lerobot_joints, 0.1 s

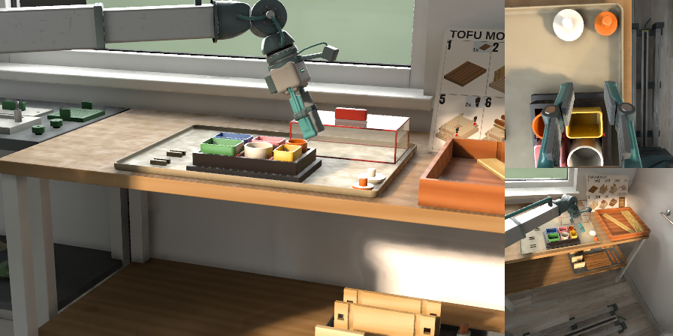R joints 60 92 180 186 -13 -71 -148, 468 -808 111, 0 -42 -91, -100 -1 0, 36. Torso joints 640. Base. Camera -1052 -1285 467, 90 36 -27, 37 -93 0
{"j1.pos": 59.6, "j2.pos": 91.9, "j3.pos": 180.1, "j4.pos": 186.2, "j5.pos": -13.0, "j6.pos": -70.6, "j7.pos": -148.1, "grip.pos": 37, "t1.pos": 640.5, "forward.pos": 0.0, "left.pos": 0.0, "turn_left.pos": 0.0}

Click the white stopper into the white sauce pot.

{"j1.pos": 60.6, "j2.pos": 91.3, "j3.pos": 215.8, "j4.pos": 221.8, "j5.pos": -12.8, "j6.pos": -69.3, "j7.pos": -148.9, "grip.pos": 38, "t1.pos": 640.4, "forward.pos": 0.0, "left.pos": 0.0, "turn_left.pos": 0.0}
